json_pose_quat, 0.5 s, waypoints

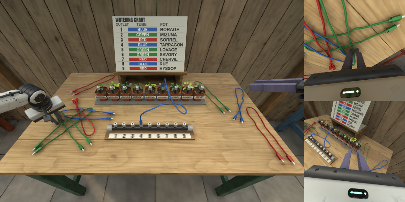R 515 -379 287, 70 45 -56, 54 -84 0, 24. L 552 503 15, 21 23 -95, -74 67 0, 14. Base. Head 0 45. Camera 151 0 574, 70 0 -71, 0 -100 0
{"right": {"position": [0.515, -0.379, 0.287], "rotation": [0.131, -0.847, -0.249, -0.451], "gripper": 0.024}, "left": {"position": [0.552, 0.503, 0.015], "rotation": [0.145, -0.401, 0.902, 0.063], "gripper": 0.014}, "base": [0.000, 0.000, 0.000], "head": [0.001, 0.792]}

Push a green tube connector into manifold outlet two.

{"left": {"position": [0.553, 0.502, 0.013], "rotation": [0.144, -0.401, 0.903, 0.064], "gripper": 0.000}}
